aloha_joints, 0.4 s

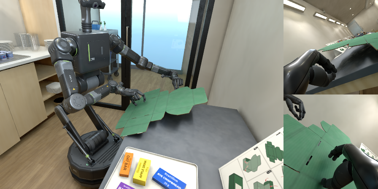R joints 37 18 -89 111 -37 -75 82, 394 74 24, 57 18 -80, 76 24 60, 60, tips 15 9 124, 24 85 125, 6 84 125, -10 40 66, -22 39 59. L joints 38 45 -26 42 141 -74 -103, 555 369 58, 42 -62 -67, -37 55 -75, 0, tips 15 -40 123, 24 -50 125, 6 -49 125, -10 -41 60, -21 -41 54. Torso joints 298. Base. Camera 894 -779 557, -45 78 -43, 85 52 5
[0.668, 0.777, -0.454, 0.736, 2.461, -1.290, -1.798, 0.00, 0.015, -0.040, 0.123, 0.024, -0.050, 0.125, 0.006, -0.049, 0.125, -0.010, -0.041, 0.060, -0.021, -0.041, 0.054, 0.639, 0.316, -1.548, 1.942, -0.649, -1.303, 1.431, 0.63, 0.015, 0.009, 0.124, 0.024, 0.085, 0.125, 0.006, 0.084, 0.125, -0.010, 0.040, 0.066, -0.022, 0.039, 0.059, 0.298, 0.000, 0.000, 0.000]

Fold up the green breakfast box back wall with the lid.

[0.667, 0.777, -0.455, 0.739, 2.459, -1.286, -1.795, 0.00, 0.015, -0.044, 0.123, 0.024, -0.049, 0.125, 0.006, -0.048, 0.124, -0.010, -0.041, 0.061, -0.021, -0.041, 0.055, 0.596, 0.332, -1.600, 1.884, -0.903, -1.267, 1.567, 0.62, 0.015, 0.009, 0.124, 0.024, 0.085, 0.125, 0.006, 0.084, 0.125, -0.010, 0.041, 0.066, -0.021, 0.039, 0.059, 0.298, 0.000, 0.000, 0.000]
